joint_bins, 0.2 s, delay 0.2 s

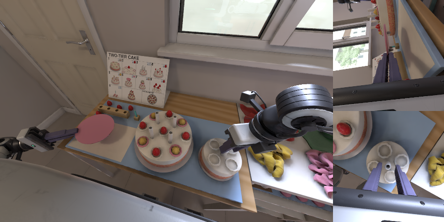R joints 94 49 -94 131 -95 84 -119, 364 -157 155, 13 5 -99, 36 -93 0, 36. L joints -20 50 29 48 -41 107 -23, 299 505 91, 56 -83 -5, -3 4 -100, 4. Torso joints 302. Base. Camera 146 20 548, 64 17 -75, 26 -97 0

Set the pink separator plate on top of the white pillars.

128 128 128 128 128 128 128 72 128 128 128 129 128 128 128 0 128 128 128 128
